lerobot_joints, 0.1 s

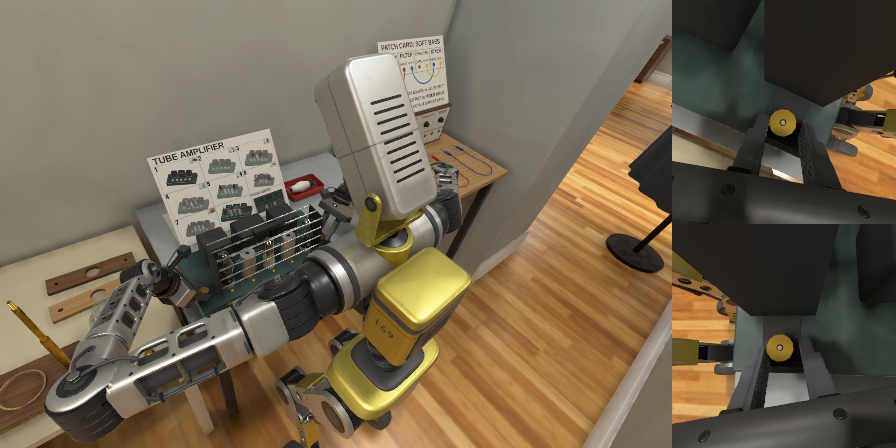R joints 56 61 -73 114 -83 64 -55, 361 -149 87, -9 54 -84, 99 16 0, 31. L joints 51 80 -70 111 -73 56 -62, 374 271 88, 9 -54 -84, -99 -16 0, 31. Torso joints 387. Base. Camera -209 418 885, 50 -54 -68, -65 -75 12
{"right_j1.pos": 56.1, "right_j2.pos": 61.1, "right_j3.pos": -73.0, "right_j4.pos": 114.2, "right_j5.pos": -83.1, "right_j6.pos": 63.5, "right_j7.pos": -55.1, "right_grip.pos": 28, "left_j1.pos": 51.2, "left_j2.pos": 79.9, "left_j3.pos": -70.4, "left_j4.pos": 110.9, "left_j5.pos": -72.8, "left_j6.pos": 55.6, "left_j7.pos": -62.3, "left_grip.pos": 28, "t1.pos": 387.0, "forward.pos": 0.0, "left.pos": 0.0, "turn_left.pos": 0.0}

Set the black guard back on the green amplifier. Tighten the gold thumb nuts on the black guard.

{"right_j1.pos": 56.1, "right_j2.pos": 60.1, "right_j3.pos": -73.3, "right_j4.pos": 115.5, "right_j5.pos": -84.7, "right_j6.pos": 63.1, "right_j7.pos": -52.6, "right_grip.pos": 28, "left_j1.pos": 51.6, "left_j2.pos": 78.1, "left_j3.pos": -70.4, "left_j4.pos": 110.9, "left_j5.pos": -74.4, "left_j6.pos": 55.9, "left_j7.pos": -60.2, "left_grip.pos": 28, "t1.pos": 386.9, "forward.pos": 0.0, "left.pos": 0.0, "turn_left.pos": 0.0}
